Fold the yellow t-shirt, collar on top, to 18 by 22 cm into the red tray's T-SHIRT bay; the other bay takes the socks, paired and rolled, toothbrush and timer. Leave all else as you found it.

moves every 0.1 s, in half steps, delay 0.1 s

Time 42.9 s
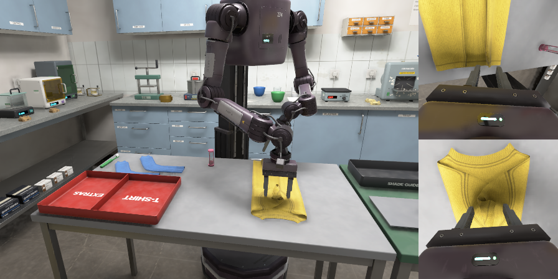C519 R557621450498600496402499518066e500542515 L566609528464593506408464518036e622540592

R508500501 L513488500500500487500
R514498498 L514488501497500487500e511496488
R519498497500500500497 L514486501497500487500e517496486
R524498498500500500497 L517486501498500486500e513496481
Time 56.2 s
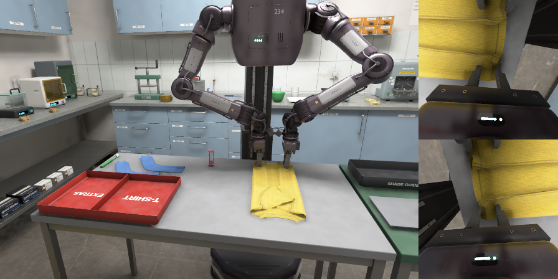C519 R556624526505600499481500402033e471535532 L585624521495600501519500598032e651515491

R497506497 L500504497
R496506495500500500494 L499504496500500500490
R495506494 L499504493
R495506494497500500495 L499504493498498501495
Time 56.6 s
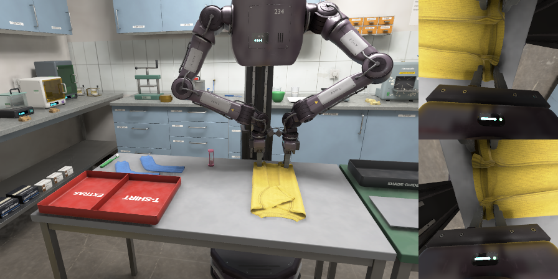C519 R556624526505600499482500402023e471535532 L585624520495600502519499598023e651515491

R496506493 L499506493
R498506494500500500494 L499504493499500498494
R496506493 L499504490
R495506494500500500493 L499506493500500500493e494496492
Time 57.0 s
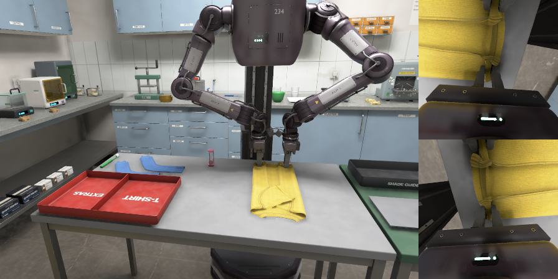C519 R556624525506600499482500402013e471535532 L585624519495600501519500598014e651515490

R495506494498500501493 L499504493498500501493
R495506494 L500504494
R496506493 L501504492
R496506493 L501504492
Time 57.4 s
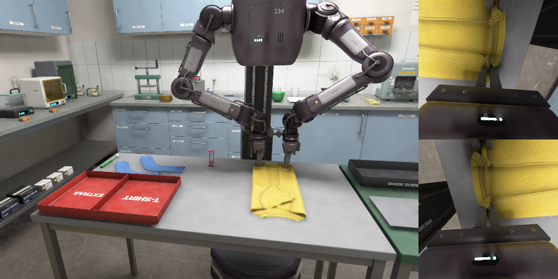C519 R555624523505600499482500402008e471535531 L584624518494600501519500598008e650514489

hold
hold
hold
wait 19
Re501498483
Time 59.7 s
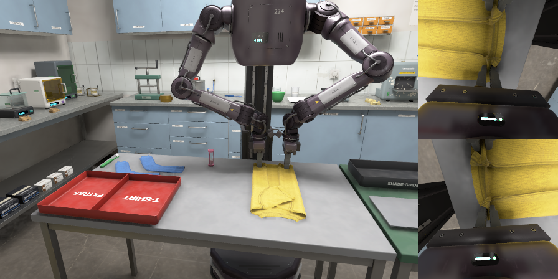C519 R555624523505600499482500402008e471535531 L584624517494600501519500598008e650514489

Re505494459
Re509490440
Re514488430
Re518486429
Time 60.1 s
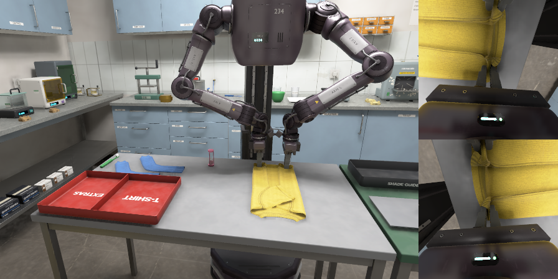C519 R555624523505600499482500402008e473533520 L584624517494600501519500598008e650514489

Re524482430
Re528478428
Re533474427
Re540472429
